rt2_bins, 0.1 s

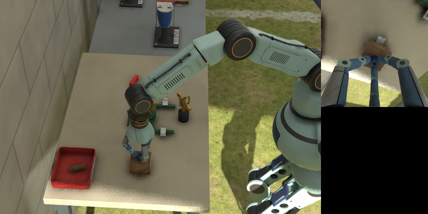R 538 297 915, -1 0 -100, -100 -1 1, 21, tips 0 -19 145, 16 9 144, -16 9 144. Base. Camera 310 1494 2265, 10 -73 -68, -99 -15 1

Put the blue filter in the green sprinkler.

0 128 128 127 128 128 128 204 128 126 129 130 129 129 126 130 129 128 128 128
